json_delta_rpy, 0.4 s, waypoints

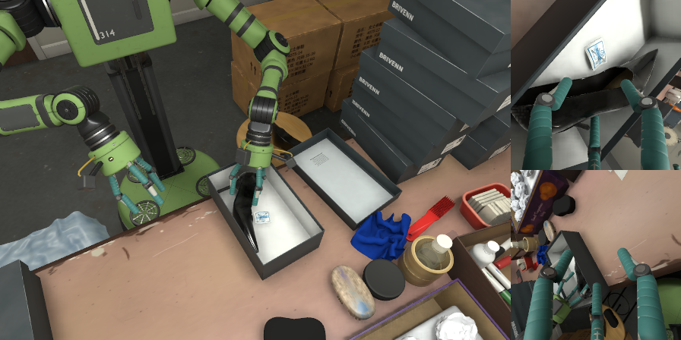R 577 -95 992, 59 25 -77, -2 -95 -32, 70. L 572 134 835, 42 -40 -82, 88 -4 47, 76. Camera 1013 -82 1594, -53 29 -80, 47 88 0

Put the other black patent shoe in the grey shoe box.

{"right": {"position": {"x": -0.2, "y": -0.1, "z": 0.3}}, "left": {"position": {"x": -9.7, "y": 16.6, "z": 82.7}, "rotation": {"roll": 0.0, "pitch": 0.2, "yaw": 0.6}, "grip": 0.74}}
